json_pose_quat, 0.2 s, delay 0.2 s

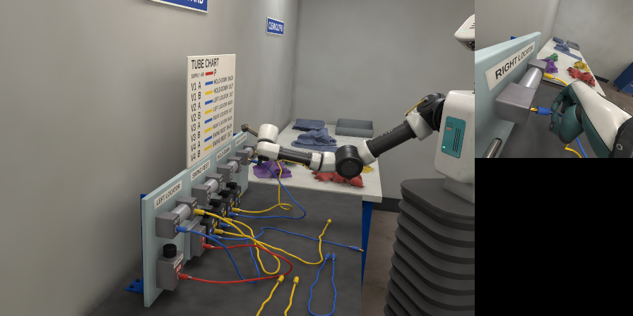R 507 -585 1026, 19 -33 -93, -56 -81 17, 0, tips 13 37 108, 20 51 109, 7 44 67, -10 41 60, -21 40 54. Base. Camera 875 1066 1510, -16 -95 -26, -99 15 3
{"arm": {"position": [0.507, -0.585, 1.026], "rotation": [0.134, 0.942, -0.275, 0.140], "gripper": 0.000, "thumb": [0.013, 0.037, 0.108], "index": [0.020, 0.051, 0.109], "middle": [0.007, 0.044, 0.067], "ring": [-0.010, 0.041, 0.060], "little": [-0.021, 0.040, 0.054]}, "base": [0.000, 0.000, 0.000]}

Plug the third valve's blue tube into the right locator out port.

{"arm": {"position": [0.509, -0.583, 1.029], "thumb": [0.018, 0.044, 0.104], "index": [0.020, 0.045, 0.105], "middle": [0.007, 0.044, 0.070], "ring": [-0.010, 0.041, 0.062], "little": [-0.021, 0.039, 0.057]}, "base": [0.000, 0.000, 0.001]}
